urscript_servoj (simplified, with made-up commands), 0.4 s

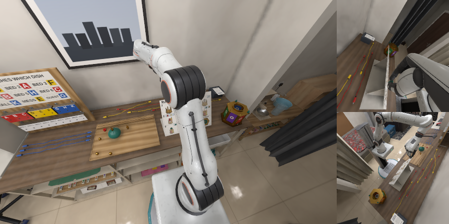R joints -10 27 74 -75 122 77, 635 -32 1125, -1 -2 -100, -31 -95 2, 0, tips 20 53 176, 23 83 178, 9 64 89, -15 61 80, -31 59 72. Torso joints 531. Base. Head -15 48. Camera 18 137 1596, 65 -17 -74, -26 -97 0
servoj([-0.1752, 0.4693, 1.2842, -1.3164, 2.1246, 1.3399])
rq_move(255)
set_thumb([0.020, 0.053, 0.176])
set_index([0.023, 0.083, 0.178])
set_middle([0.009, 0.064, 0.089])
set_ring([-0.015, 0.061, 0.080])
set_little([-0.031, 0.059, 0.072])
set_torso([0.531])
set_base([0.000, 0.000, 0.0000])
set_head([-0.2603, 0.8366])

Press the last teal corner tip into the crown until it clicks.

servoj([0.0247, 0.3998, 1.4159, -1.2645, 1.9751, 1.3710])
set_thumb([0.020, 0.066, 0.171])
set_index([0.025, 0.069, 0.174])
set_middle([0.009, 0.063, 0.089])
set_ring([-0.015, 0.061, 0.079])
set_base([0.000, 0.000, -0.0001])
set_head([-0.2613, 0.8367])
